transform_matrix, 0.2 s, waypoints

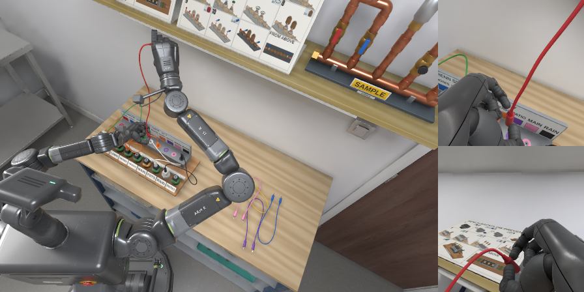R 531 -226 1539, 94 28 -17, 16 5 99, 2, tips 18 34 106, 19 57 107, 6 45 62, -10 43 56, -22 42 50. L 488 -164 1085, 7 -79 -61, -100 -9 -1, 13, tips 17 -27 107, 17 -67 108, 6 -44 74, -9 -40 66, -21 -39 59. Base. Camera -186 -363 2035, 56 -10 -83, -2 -99 10
right matrix: -0.287 0.159 0.944 0.531 0.958 0.053 0.283 -0.226 -0.005 0.986 -0.168 1.539; gripper: 0.002; thumb: 0.018 0.034 0.106; index: 0.019 0.057 0.107; middle: 0.006 0.045 0.062; ring: -0.010 0.043 0.056; little: -0.022 0.042 0.050
left matrix: 0.050 -0.996 0.073 0.488 -0.610 -0.088 -0.787 -0.164 0.791 -0.005 -0.612 1.085; gripper: 0.013; thumb: 0.017 -0.027 0.107; index: 0.017 -0.067 0.108; middle: 0.006 -0.044 0.074; ring: -0.009 -0.040 0.066; little: -0.021 -0.039 0.059
base: 0.000 0.000 0.000

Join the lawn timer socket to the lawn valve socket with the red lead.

right matrix: -0.287 0.160 0.944 0.531 0.958 0.052 0.283 -0.227 -0.004 0.986 -0.168 1.539; gripper: 0.000; thumb: 0.019 0.039 0.104; index: 0.020 0.052 0.105; middle: 0.006 0.045 0.063; ring: -0.010 0.043 0.055
left matrix: 0.050 -0.996 0.073 0.487 -0.611 -0.088 -0.787 -0.165 0.790 -0.005 -0.613 1.085; gripper: 0.009; thumb: 0.017 -0.031 0.107; index: 0.017 -0.063 0.108
